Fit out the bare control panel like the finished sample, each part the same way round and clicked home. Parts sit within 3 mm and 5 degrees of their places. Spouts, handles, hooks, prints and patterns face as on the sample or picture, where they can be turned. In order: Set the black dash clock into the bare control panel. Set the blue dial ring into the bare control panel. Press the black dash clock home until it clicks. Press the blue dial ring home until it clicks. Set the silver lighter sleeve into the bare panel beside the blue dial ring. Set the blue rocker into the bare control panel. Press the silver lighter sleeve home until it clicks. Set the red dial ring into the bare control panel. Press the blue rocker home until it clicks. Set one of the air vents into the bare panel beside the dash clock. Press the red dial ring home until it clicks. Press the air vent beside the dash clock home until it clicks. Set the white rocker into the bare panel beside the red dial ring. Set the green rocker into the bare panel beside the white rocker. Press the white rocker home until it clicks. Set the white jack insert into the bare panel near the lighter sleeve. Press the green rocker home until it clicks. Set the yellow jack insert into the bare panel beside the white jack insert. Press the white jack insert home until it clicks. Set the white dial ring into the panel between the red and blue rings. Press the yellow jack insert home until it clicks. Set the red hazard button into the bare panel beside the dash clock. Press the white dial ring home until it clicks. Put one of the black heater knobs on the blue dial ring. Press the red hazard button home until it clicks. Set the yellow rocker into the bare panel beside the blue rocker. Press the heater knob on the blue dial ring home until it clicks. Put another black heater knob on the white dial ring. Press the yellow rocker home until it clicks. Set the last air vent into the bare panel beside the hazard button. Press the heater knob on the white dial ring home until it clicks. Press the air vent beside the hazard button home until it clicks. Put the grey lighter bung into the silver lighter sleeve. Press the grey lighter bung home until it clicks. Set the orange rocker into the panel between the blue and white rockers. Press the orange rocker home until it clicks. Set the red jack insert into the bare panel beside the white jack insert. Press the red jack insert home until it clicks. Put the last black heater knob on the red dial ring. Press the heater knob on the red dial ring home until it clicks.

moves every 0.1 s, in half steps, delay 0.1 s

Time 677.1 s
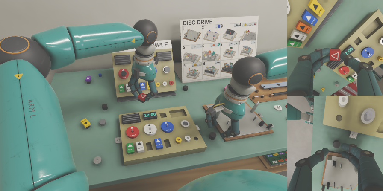C542 R569614338500600501456499590032t500475646i512524647m488524647e641539336 L506603365499600500572501430024t500520645i512479646m488479647e447541321

L581522468498582500500t500492498i500508497m500508497e548514525
L557538478500558500500e533516518
L526548491500528498500e516522513
L505538497
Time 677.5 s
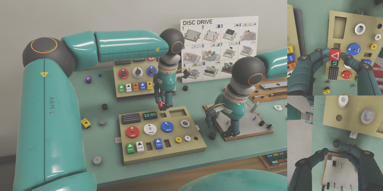C542 R569614338500600501456499590032t500475646i512524647m488524647e641539336 L523607359499600500522500403024t500521645i512480646m488480646e456543326

hold
L500502502
L500500502
hold
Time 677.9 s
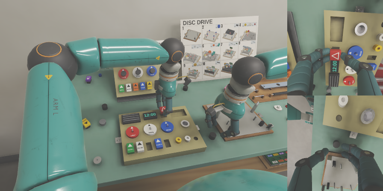C542 R569614338500600501456499590032t500475646i512524647m488524647e641539336 L523612358500600500519500402024t500521646i512480646m488480646e456546327

hold
hold
R500502500
R498506500 L500502500498500500500
R496510499498500500500 L500504498494500499500
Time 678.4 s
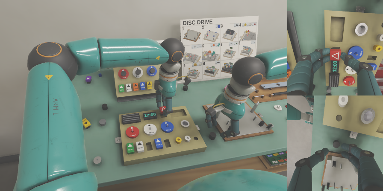C542 R569614338500600501456499590032t500475646i512524647m488524647e641539336 L523612358500600500519500402024t500521646i512480646m488480646e456546327

R496512501 L500506498494502497500
R498512502 L502508500
R498510500 L500508500
R496510499 L500506500t500490497i500506499
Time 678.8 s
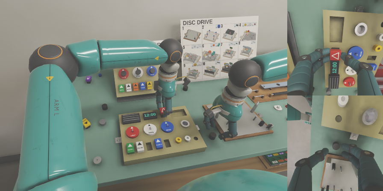C542 R568616338500600500456500590032t500475646i512524647m488524647e640540338 L523613358502600497519497402024t500521646i512480646m488480646e456547327

R498512500 L500506500
R500512500 L500508500
R500512500 L500508500
R500512500 L500506500
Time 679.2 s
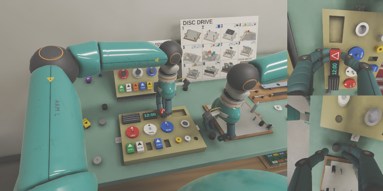C542 R568619338500600500456500590032t500475646i512524647m488524647e640541339 L523615358502600497519496402024t500521646i512480646m488480646e456548327

R500512500 L500506500
R500512500t500505500i500495500m500495500 L500506500t500495498i500503499m500503499
R500512500 L500504500t500501500i500501500m500501500
R500510500t500505500i500495500m500495500 L500504500t500502500i500498500m500499500
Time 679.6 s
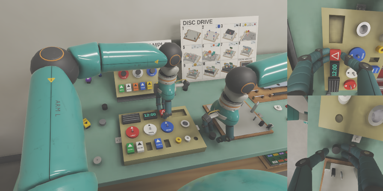C542 R568621338500600500456500590028t500477646i512522647m488522647e639542339 L523616358501600497519496402024t500521646i512480646m488480646e456549327

R500508500t500505500i500495500m500495500 Lt500503500i500497500m500497500
Rt500505500i500495500m500495500 Li500496500m500496500
Rt500505500i500495500m500495500 Lt500502500i500498500m500497500
Rt500501500i500495500m500499500 Lt500502500m500499500
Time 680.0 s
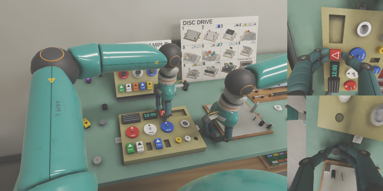C542 R568623338500600500456500590017t500482646i512516647m488517647e639543340 L523617358501600497519496402031t500524646i512477646m488477646e456549328

Rt500502499i500499499m500498499 Li500499500
Rt500505498i500497499m500496499 L500492500
Rt500509497i500496498m500494498 L500484500m500499500
Ri500495498 L499480506
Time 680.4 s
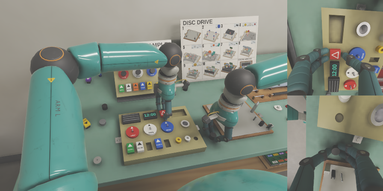C542 R568623338500600500456500590015t500483646i512515647m488516647e639543340 L523615358502600497519496402033t500526646i512476647m488476646e456549327

Rm500494498 L497482514
Rm500493498 L495488526504500503500
L494496533506498503500
L495508528
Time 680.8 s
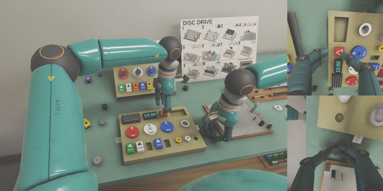C542 R568623338500600500456500590014t500484645i512515646m488516647e639543340 L523612362500600498519498402034t500526646i512475647m488475646e457547327

L498522512502500500500
L498530500
L499534496
L498538498
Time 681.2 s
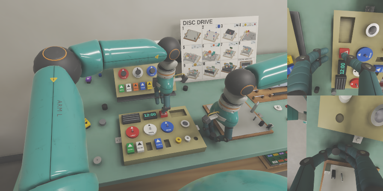C542 R568622338500600500456500590014t500484645i512515646m488516647e639543340 L522614364501600499519499402032t500524644i512475647m488475646e458549328

hold
Lt500504503
hold
Lt500505504
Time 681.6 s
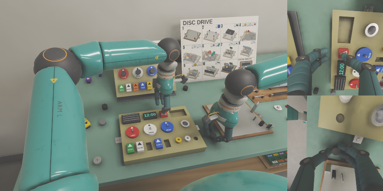C542 R568623338500600500456500590014t500484645i512515646m488516647e639543340 L522615364501600498519498402031t500523643i512475647m488475646e458549328

Lt500506504
hold
L498518502502500502500t500507505
R499500504 L498496500500500500500t500507505
R497478504 L487478495502496500500t500508504e488476490
R494448501 L467462490504492501500t500507502e471466480
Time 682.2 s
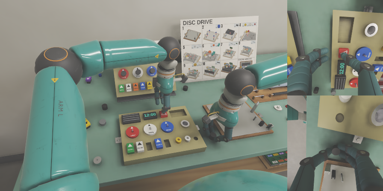C542 R568623338500600500456500590014t500484645i512515646m488516647e639543340 L522614364501600497519497402032t500525646i512475647m488475646e458549328

R473428501 L436464484504484501500t500506498i500493500m500494500
R444424508 L402480480502476500500t500503497
R410444514e413462531 L382494478502474500500
R387472516e385472540 L374498477502472502500t500500499m500497500
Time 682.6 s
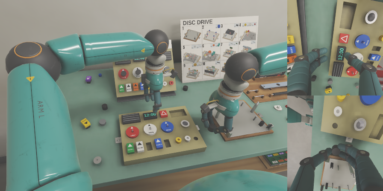C542 R562609339500600500456500590014t500484645i512515646m488516647e635537340 L509608361501600499530499405045t500533647i512471647m488471646e446544322

R377494516e375488540 L376500475500472502500t500499500
R379502516e376500532 L378502476498472500500
R398510512t500508497i500494498m500492497e396506522 L376500475500470500500
R427520509t500509497e426510513 L376500475500470502500
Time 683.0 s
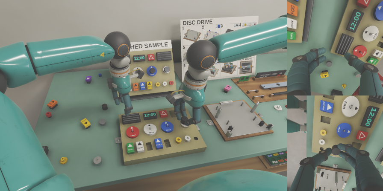C542 R537605343500600500456501590014t500484645i512515646m488516647e609533348 L483607356500600500549500413047t500532646i512469647m488469646e426544307

R460518505i500493498m500491497 L382506476500472502500
R487508504t500510496 L392514480498476500500
R498502502 L417528485500482500500
L451540491500488502500
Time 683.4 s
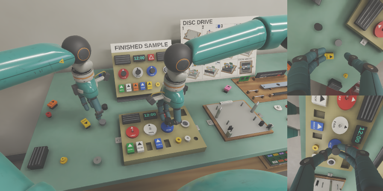C542 R526608344500600500456500590014t500484645i512514646m488516647e598535350 L457609350500600500566499425047t500532646i512469647m488469646e414546290

L478534496
L494516499500498500500
hold
hold
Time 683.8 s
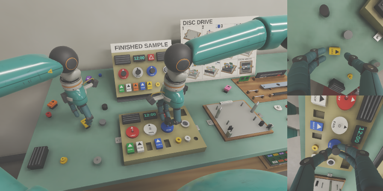C542 R526608344500600500456500590014t500484645i512514647m488516647e598535350 L451615349500600500570500429047t500532646i512469647m488469646e411548287

hold
R502502498 L500500502
R503504496 L500504502
R503508494502500498500 L498508502
R501510496 L498512500
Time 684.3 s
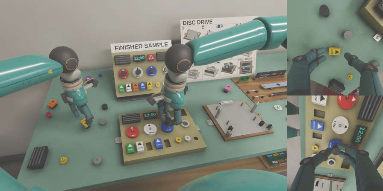C542 R526609344500600500456500590014t500484645i512514647m488516647e599535350 L451615349500600500570500429047t500532646i512469647m488469646e411548287

R500510498 L498512500
R500508500 L500512500
R500508500 L500512502
R500508500 L500512500
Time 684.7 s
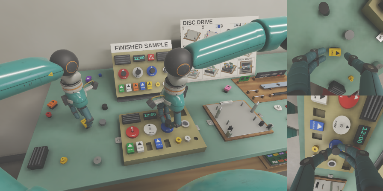C542 R527611343501600501456499590014t500484645i512514647m488516647e598535350 L450618349500600500570500429047t500532646i512469647m488469646e411549287

R500508500t500508497i500494498m500492497 L498512500t500497500i500503500m500502500
R500506500t500503499i500498499m500497499 L500512500t500495500i500505500m500505500
R500504500t500499500i500501500m500501500 L500512500t500494500i500505500e502498502
Rt500498500i500502500m500502500 L500508500t500494500i500505500m500505500e502494500
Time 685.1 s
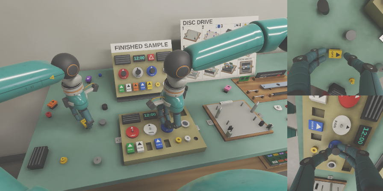C542 R526612343501600501456499590014t500484645i512514647m488516647e598536350 L450620349500600500570500429043t500530646i512471647m488470646e411550287

Rt500497500i500503500m500503500 Lt500494500i500505500m500505500
Rt500497500i500503500m500503500 Lt500494500i500505500
R500500500i500503500 Lt500499500i500505500m500505500
R500500500 Lt500496498i500502499m500502499
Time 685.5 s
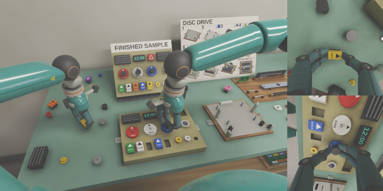C542 R526612343501600501456499590020t500481646i512517647m488519647e598536350 L450621349500600500570500429032t500524646i512475647m488475647e411549287

R500492500 Lt500493497i500505498m500504498
R500480500i500501500 Lt500488496i500506498m500506498
R499476506 Li500507498
R496480511 Lt500490497
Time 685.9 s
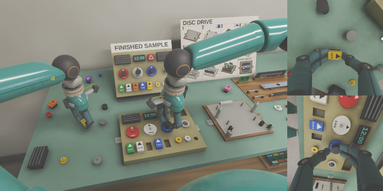C542 R527610343501600501456499590023t500480646i512519647m488520647e598535350 L450621349500600500570500429030t500523645i512476646m488476646e411549287

R490488521500500502500 Lm500507498
R485498528
R490510523498500500500
R497522508e493506503
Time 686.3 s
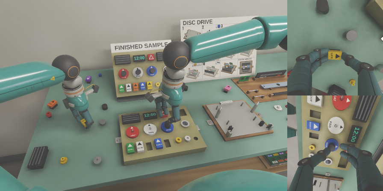C542 R525608347500600501456499590023t500480646i512520647m488520647e598536350 L450621349500600500570500429030t500522645i512476646m488476646e411549287

R500530498
R503532496
R503534496t500498501
Rt500495503
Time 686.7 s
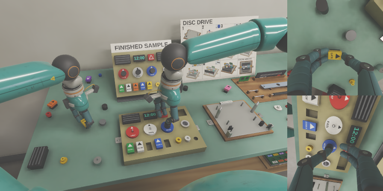C542 R525610348500600500456500590020t500483643i512520647m488520647e597536351 L450621349500600500570500429030t500522645i512476646m488476646e411549287

hold
Rt500492505
Rt500491506
Rt500490506
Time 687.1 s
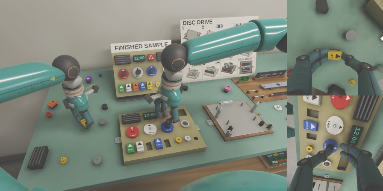C542 R525610347500600499456501590019t500484642i512520647m488520647e597537351 L450621349500600500570500429030t500522645i512476646m488476646e411549287

L499500504
R500516500t500489506 L500480502
R502496500500498500500t500488506 L502452502500498502500
R508478510500488500500t500488505 L513426498500486502500
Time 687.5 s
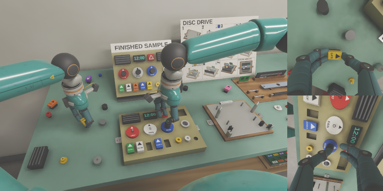C542 R525610348500600499456501590021t500482645i512520647m488520647e597537351 L450618349500600500570500429030t500522645i512476646m488476646e411549287

R518464526502474502500t500490503 L530414489500470500500
R532466559504450503500t500498498i500504500m500504500 L556432482500446500500
R547482588502424502500t500503497e546516502 L577466478500424500500e520476524
R554496606500410500500t500504497e546526504 L590490476500412500500e525476531
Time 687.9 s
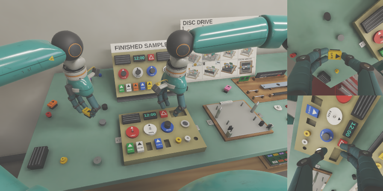C542 R530604356500600500433500574033t500471648i512521647m488522647e602537350 L459603346499600500588500453030t500522645i512476646m488476646e413544287

R554500606500408500500t500503498e537530507 L590498474500410500500e530480536
R553500601502408500500e530550512 L589502472498412500500e532480538
R551500599502410500500e524554513 L584502475498414500500e535478539
R553502599500412500500e513540508 L584502475500414500500e541476540
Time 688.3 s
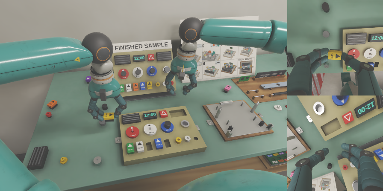C542 R542603379500600500401500516032t500475646i512524647m488524647e610544352 L478603341499600499599501516030t500522645i512476646m488476646e419539295

R551500601500412500500e501524506 L586500475500414498500e544476539
R548506594502414500500e495526507 L586500475500412498500e550474540
R545524586502420500500 L588500474500410500500e557470541
R538542570502436500500 L593500472500406500500e568466541
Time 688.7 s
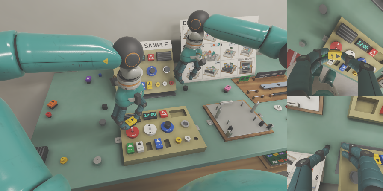C542 R553604400500600499411499455032t500475646i512524647m488524647e611552354 L497603336499600499570501572030t500522645i512476646m488476646e429534304

R521550540502462500500 L593500472500406498500e573466536
R505544515502484498500 L591506472500408498500e577466533
R499526504 L584518475500412500500
L569532480500428500500
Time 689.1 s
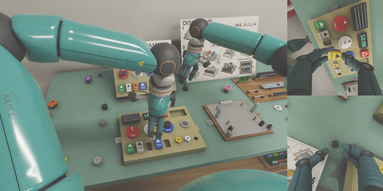C542 R557614407500600499425500434032t500475646i512524647m488524647e609558355 L516604330499600499509501600030t500522645i512476646m488476646e445526312

L541544487500458498500
L517542495500480498500
L502524498
hold
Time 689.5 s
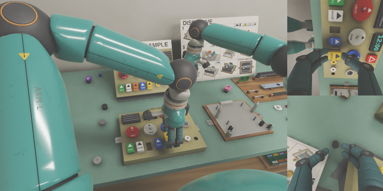C542 R557614407500600500424500434032t500475646i512524647m488524647e609558355 L524612327500600499481501598030t500522645i512476646m488476646e456526317

hold
hold
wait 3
R502502498 L500502500
R502506498 L500504500498498502500
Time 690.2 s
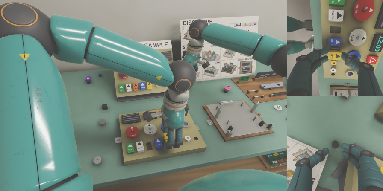C542 R557614407500600500424500435032t500475646i512524647m488524647e609558355 L524612327500600499481501598030t500522645i512476646m488476646e455526318

R502510500 L502506498497498504500
R502512500500500502500 L502508498
R502512500 L500508500
R502510500 L500506500
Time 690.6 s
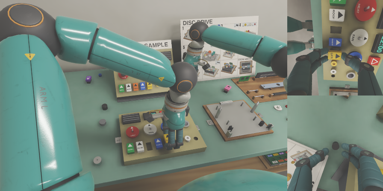C542 R557616407500600500424500435032t500475646i512524647m488524647e610559355 L524613327498600498480501598030t500522645i512476646m488476646e457527318

R502510500 L500506500
R502512498 L500508500t500491498i500508498
R502512500 L500508500
R500512500 L500508500
